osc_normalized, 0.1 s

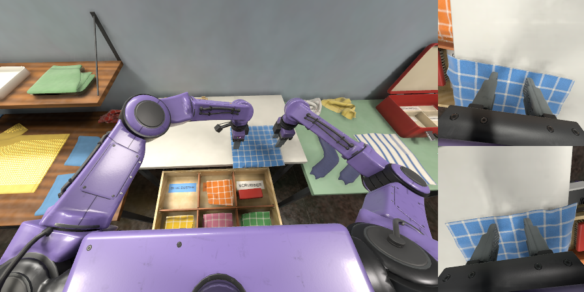R 513 -302 148, 0 0 -100, -100 -1 0, 45. L 511 -96 148, -1 0 -100, 100 1 -1, 46. Base. Camera 119 -2 749, 53 -2 -85, -3 -100 0

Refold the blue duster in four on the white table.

[0.002, 0.000, -0.019, 0.000, 0.000, 0.000, 0.05, -0.001, 0.000, -0.016, 0.000, 0.000, 0.000, 0.02, 0.000, 0.000, 0.000]
